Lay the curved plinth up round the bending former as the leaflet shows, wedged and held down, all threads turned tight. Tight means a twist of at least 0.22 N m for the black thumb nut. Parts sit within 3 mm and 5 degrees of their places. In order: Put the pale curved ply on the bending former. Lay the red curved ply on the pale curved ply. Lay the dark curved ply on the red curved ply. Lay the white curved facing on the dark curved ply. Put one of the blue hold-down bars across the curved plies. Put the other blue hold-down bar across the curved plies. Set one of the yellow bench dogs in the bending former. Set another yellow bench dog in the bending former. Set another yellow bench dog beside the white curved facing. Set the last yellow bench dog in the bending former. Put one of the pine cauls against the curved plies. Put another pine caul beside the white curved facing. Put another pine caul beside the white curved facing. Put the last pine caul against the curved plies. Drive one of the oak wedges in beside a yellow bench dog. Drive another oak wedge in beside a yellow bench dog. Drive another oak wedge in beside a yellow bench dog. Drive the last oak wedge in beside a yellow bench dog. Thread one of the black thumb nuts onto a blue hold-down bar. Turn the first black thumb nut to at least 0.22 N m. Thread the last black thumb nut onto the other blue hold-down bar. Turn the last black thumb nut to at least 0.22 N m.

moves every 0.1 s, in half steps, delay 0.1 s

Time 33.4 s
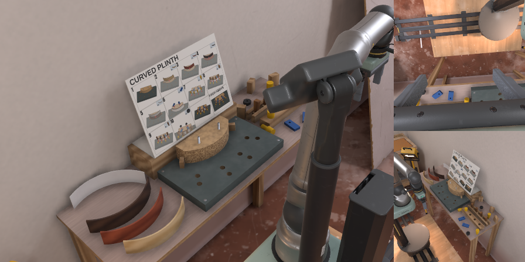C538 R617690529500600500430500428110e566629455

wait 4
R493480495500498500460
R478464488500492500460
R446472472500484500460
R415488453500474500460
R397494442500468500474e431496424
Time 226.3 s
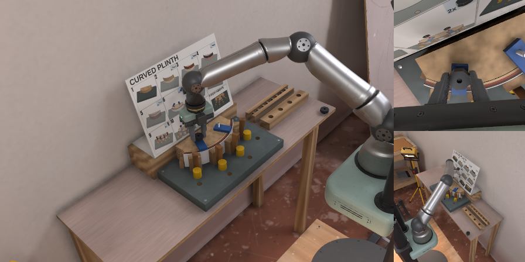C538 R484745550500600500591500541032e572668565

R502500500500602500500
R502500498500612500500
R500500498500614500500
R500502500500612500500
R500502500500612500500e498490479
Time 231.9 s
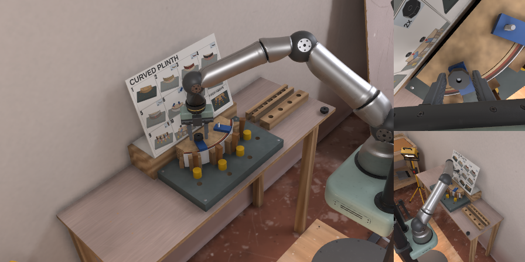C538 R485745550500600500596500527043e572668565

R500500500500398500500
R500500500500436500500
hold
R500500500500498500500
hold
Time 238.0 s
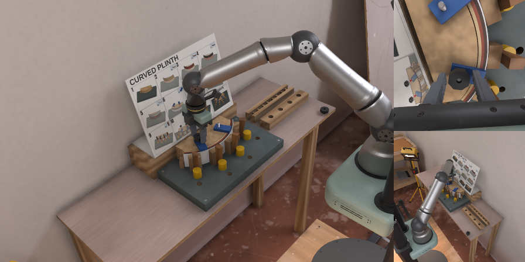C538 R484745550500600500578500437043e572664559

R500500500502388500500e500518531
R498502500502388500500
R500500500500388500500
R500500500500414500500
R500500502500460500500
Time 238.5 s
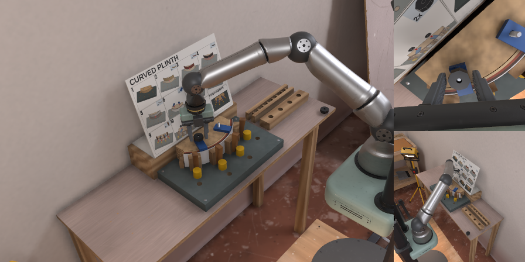C538 R484745550500600500593500536043e572668565

hold
R500500500500500500500
hold
R500500498500500500460
R500500498500500500460
R500500500500500500460
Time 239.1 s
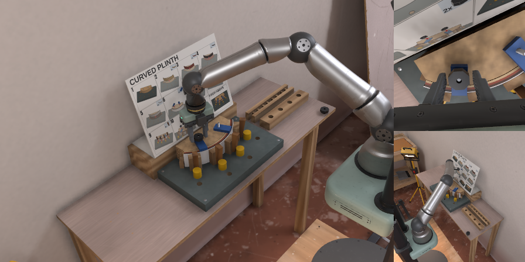C538 R484745550500600500589500545033e572668566

R500500500500500500490
R500500500500526500490
R500500500500572500490
R502500500500602500500
R502500500500610500500
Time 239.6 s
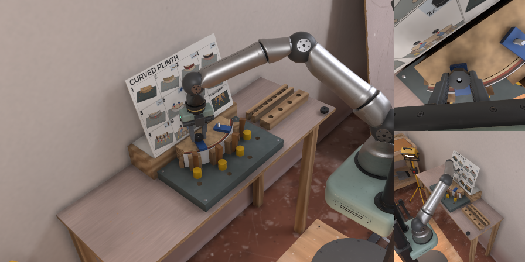C538 R484745550500600500599500511032e572666562

R502500500500610500500
R502500500500612500500
R502502500500612500500e499488482
R502502500500612500500
R502502500500612500500
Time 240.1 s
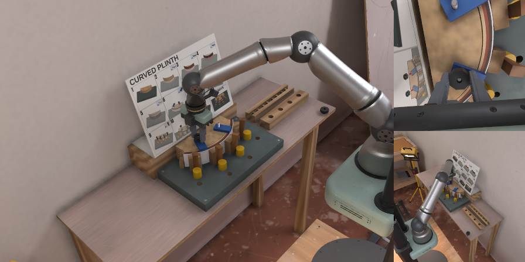C538 R484745550500600500558500418032e571662556

R502502500500612500500
R502502500500612500500
R500502500500612500500
R500502500500612500500
R500502500500612500500
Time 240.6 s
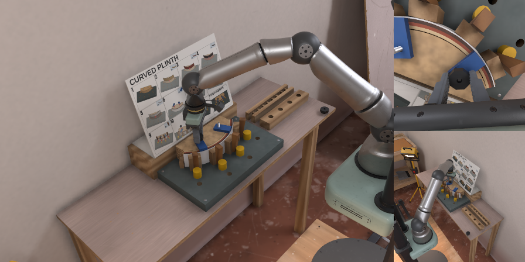C538 R484745550500600500456500410032e571660548

R500502500500610502500
R500502500500610502500
R500502500500612500500
R500502500500612500500
R500502500500612500500
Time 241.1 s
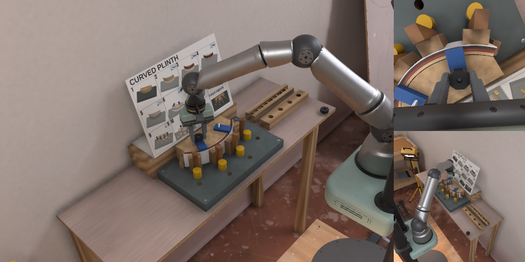C538 R484745550500600500400500495032e570659540

R500502500500612500500e500498480
R500502500500612500500
R500502500500612500500
R500502500500612500500
R500502500502612500500
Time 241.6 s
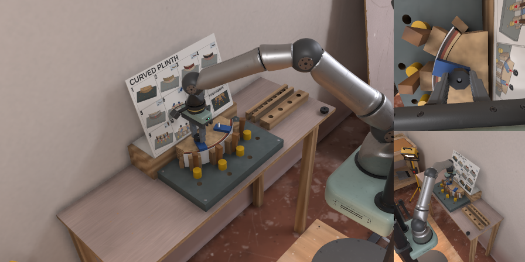C538 R484745550500600500438500579032e569659535

R500502500502586500500
R500502500500540500500
hold
hold
R500502500500500500511
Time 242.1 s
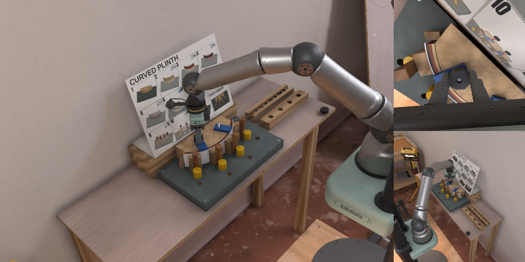C538 R484745550500600500495500600032e568659531

hold
hold
hold
R500500500500492500500
R500500500500452500500
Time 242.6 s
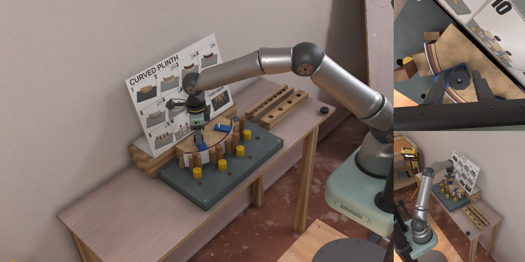C538 R484746550500600500494500600043e568659531

R500498500502410500500
R500498500500392500500
R500500500500390500500
R500502502500390500500
R500500500500390500500
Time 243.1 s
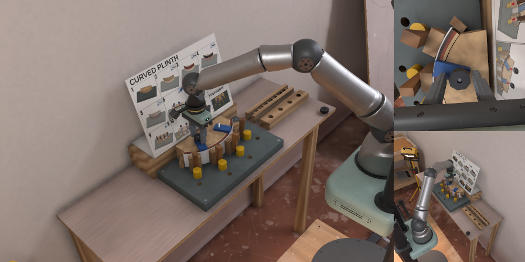C538 R484745550500600500420500559043e569659537

R500500500500390500500
R500500500500390500500e506502534
R500500498500390500500
R502500500500390500500
R502500500500390500500
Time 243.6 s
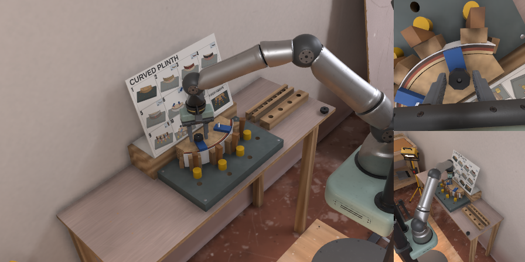C538 R484745550500600500409500459043e571659545

R500500500500390498500
R500500500500390498500
R500500500500390500500
R500500502500390500500
R500500500500390500500
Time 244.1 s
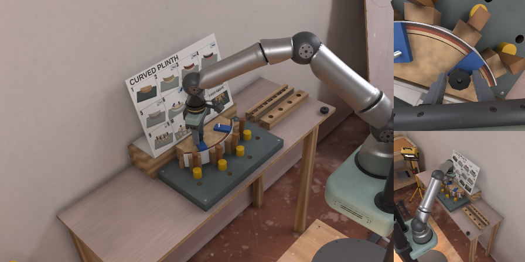C538 R485745550500600500491500400043e571661552

R500500500500390500500
R500500500500390500500e502514533
R500500500500390500500
R500500502500390500500
R500500500500390500500
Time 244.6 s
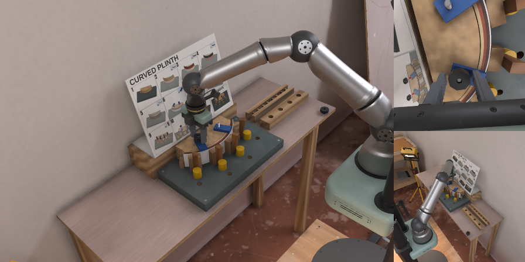C538 R485745550500600500582500443043e572664560

R498502500500390500500
R500500500500390500500
R500500500500390500500
R500500500500388500500
R500500500500396500500
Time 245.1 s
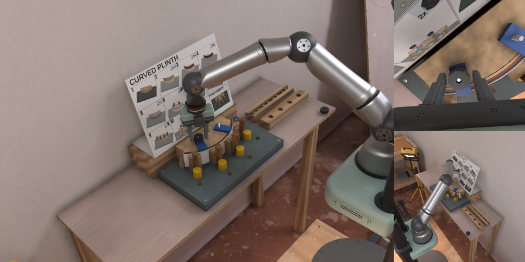C538 R484745550500600500590500544043e571669566

R500500500500438500500e501514518
R500500500500480502500
hold
R500500500500500500500
hold
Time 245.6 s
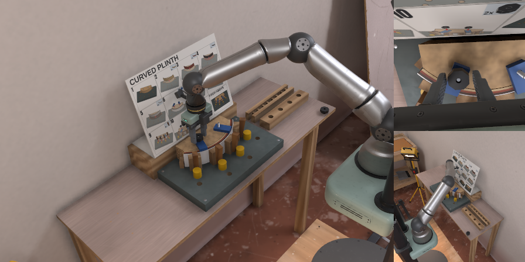C538 R485745550500600500567500575043e572670569

R500500500500500500460
R500500498500500500460
R500500500500500500467
hold
R502500500500508500500
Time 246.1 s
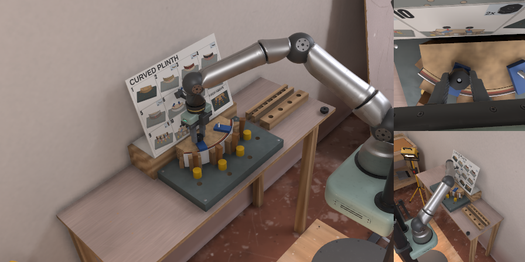C538 R484745550500600500567500575032e571670569

R502500500500548500500
R502500500500592498500
R502500500500610498500
R502500500500614498500
R502500500500614498500
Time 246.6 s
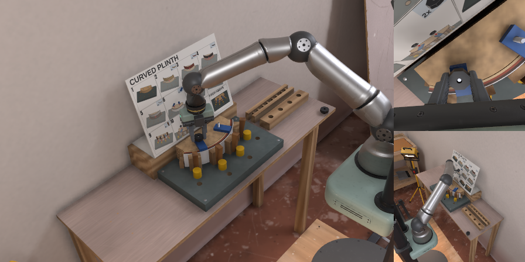C538 R484745550500600500600500505032e572666563

R500500500500614500500
R500500500500612500500e498490477
R500500500498612500500
R500500500498614500500
R500500500498614500500
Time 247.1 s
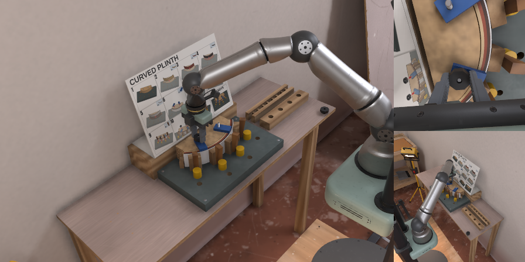C538 R484746550500600501552500414032e571663556

R500500500498612500500
R500500500498612500500
R500500500498614500500
R500502500498614500500
R500502500500612500500
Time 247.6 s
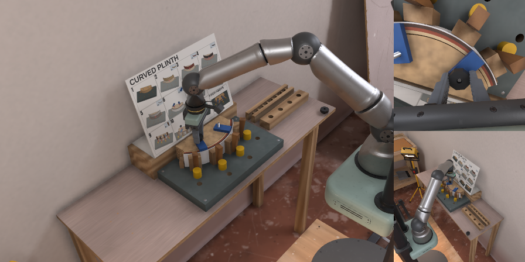C538 R484746550500600500448501414032e571660548

R500502500500612502500
R500502500500614502500e499494482
R500502500500612502500
R500502500500612502500
R500502500500614502500
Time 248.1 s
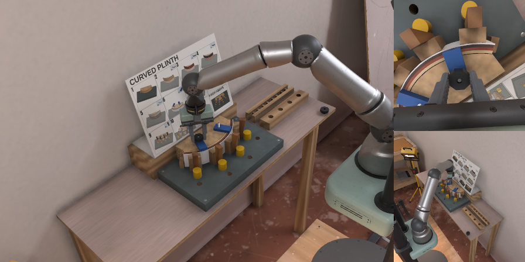C538 R484746550501600500400501494032e570659542

R500502500500614502500
R500502500500610502500
R500502500500592500500
R500502500502572500500
R500502500502552500500
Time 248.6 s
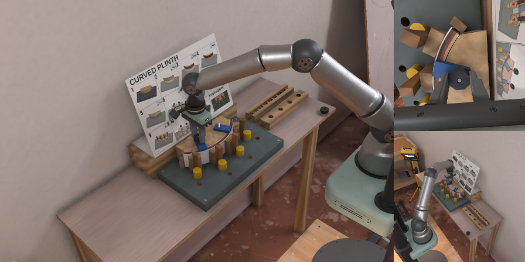C538 R484746550500600500438501579032e569659535

R502502500502536500500
R502502500502522500500
hold
hold
R502502500502502500511
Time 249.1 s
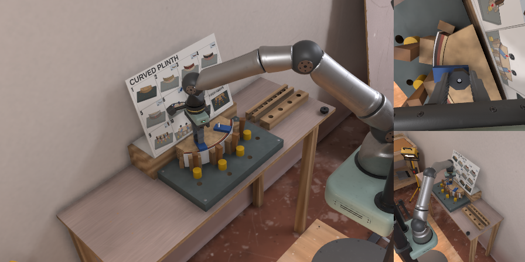C538 R484746550500600500457500590032e569659533

hold
hold
hold
R500496500
R500476502500498500500
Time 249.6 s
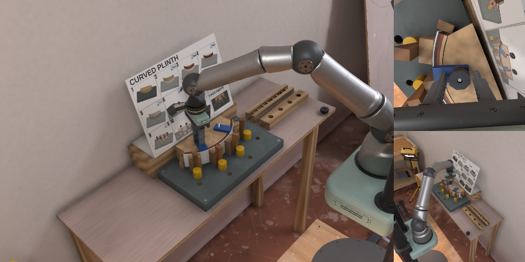C538 R484746550500600500458500591043e569659533

R509456506500492500500
R541456522500480500500
R574468538500466500500
R596482551500456500500
R606490555500450500500
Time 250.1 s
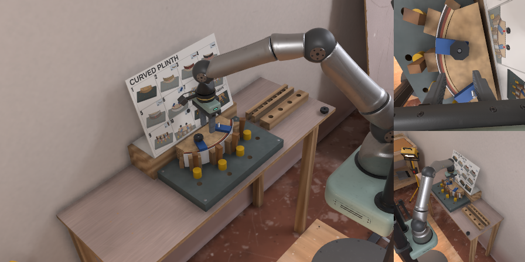C538 R499737557500600500437499578043e582647536

R609494557500446500500
R609496557500446498500
R609498557500448498500
R610502555498450498500
R609506557498450498500
